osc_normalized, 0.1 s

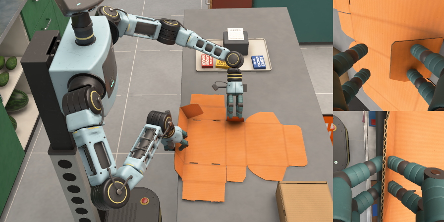R 347 -76 917, 26 34 -90, 96 0 28, 0, tips 19 -8 128, 19 4 127, -19 4 127, -19 -8 128. L 569 67 933, -1 -67 -74, 1 74 -67, 51, tips 18 35 132, 19 -33 131, -19 -33 131, -19 33 131. Base. Camera 405 -1112 2070, -7 73 -68, 100 4 -5

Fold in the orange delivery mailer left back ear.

[0.000, -0.002, 0.000, 0.000, 0.000, 0.000, 1.00, 0.000, 0.000, 0.000, 0.000, 0.000, 0.000, 0.000, 0.000, 0.000, 0.000, 0.000, 0.000, -0.007, -0.045, -0.073, 0.000, 0.000, 0.000, 0.12, 0.000, 0.000, 0.000, 0.000, 0.000, 0.000, 0.000, 0.000, 0.000, 0.000, 0.000, 0.000, 0.000, 0.000, 0.000]
